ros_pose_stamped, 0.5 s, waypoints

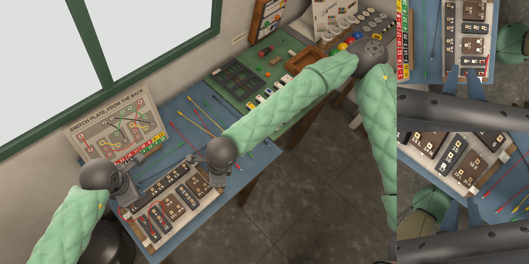R 606 -26 149, 3 4 -100, 79 -62 0, 17. L 707 188 226, -6 -31 -95, -98 19 0, 17. Base. Camera 394 245 1028, 38 -35 -86, -66 -75 2
right_pose: {position: {x: 0.6063, y: -0.0262, z: 0.1488}, orientation: {x: -0.898, y: -0.438, z: -0.023, w: 0.013}}
right_gripper: {position: 0.0174}
left_pose: {position: {x: 0.7073, y: 0.1876, z: 0.2260}, orientation: {x: 0.629, y: -0.760, z: 0.103, w: 0.124}}
left_gripper: {position: 0.0173}
base: {forward: 0.0000, left: 0.0000, turn_left: 0.000}

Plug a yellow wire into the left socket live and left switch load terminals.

right_pose: {position: {x: 0.6395, y: -0.1588, z: 0.0925}, orientation: {x: -0.963, y: -0.238, z: 0.122, w: -0.030}}
left_pose: {position: {x: 0.7874, y: 0.0607, z: 0.1417}, orientation: {x: 0.396, y: -0.911, z: 0.046, w: 0.106}}
base: {forward: 0.0001, left: 0.0000, turn_left: 0.000}
